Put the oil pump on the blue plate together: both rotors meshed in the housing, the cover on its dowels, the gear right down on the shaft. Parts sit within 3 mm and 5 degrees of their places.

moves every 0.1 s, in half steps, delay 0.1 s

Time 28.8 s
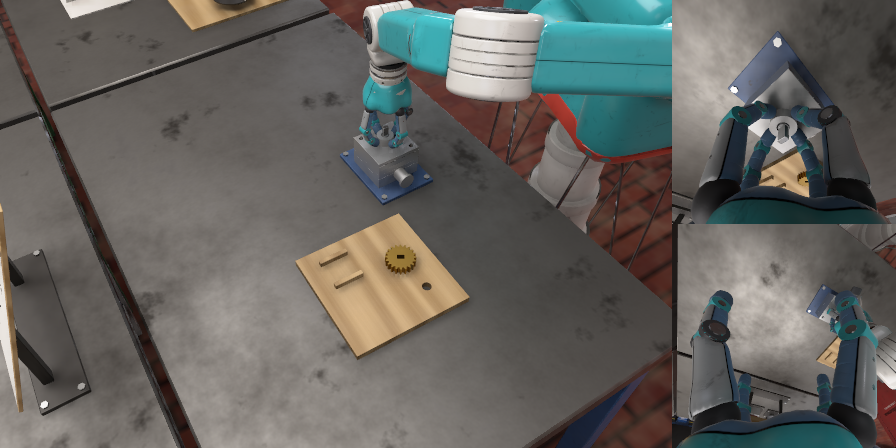C549 R490618492501600501521501402126t500427623i572500623m500572623r428500623e522577554 L521680457500600500583500556028t500520623i521500624m500478624r480500624e544597395

L501458496t500511500i511500499m500489499r488500499
L504446474500504500500t500519500i518500499m500482499r481500499
L506446447500510500500
L505472420500516500500i510500500m500490500
L507506403498520500500m500496500
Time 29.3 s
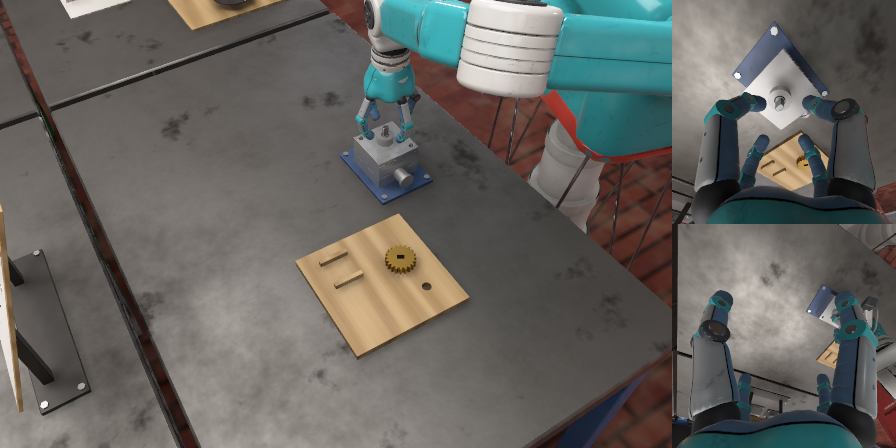C549 R490618492501600501521501402126t500427623i572500623m500572623r428500623e522577554 L521670451500600500585500553062t500538623i536500623m500463623r463500623e547591388

L508526399498520500500
L508530399500520498500e535512424
L508532399500522498500
L508532399500522500500
L509532403500522500500
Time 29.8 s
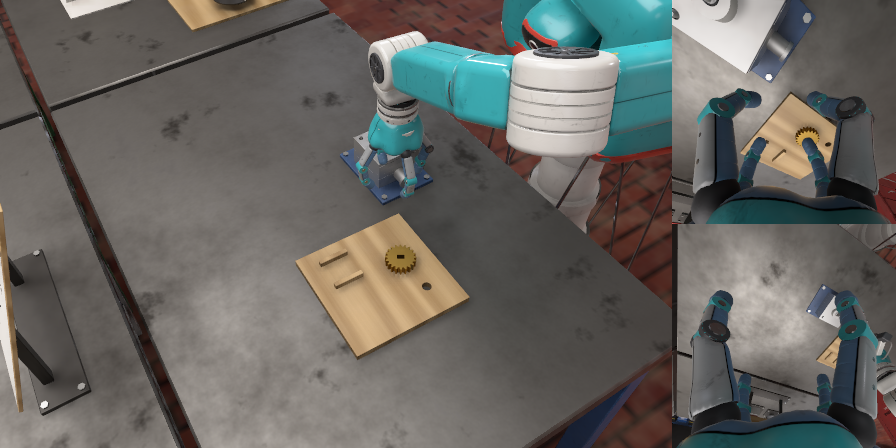C549 R490617492501600501521501402126t500427623i572500623m500572623r428500623e522577555 L523675425500600500594500535068t500541623i540500623m500459623r459500623e556593367

L507530412498520500500
L507530428498520500500
L505528445500520500500
L502522467500516500500
L502516483500510500500
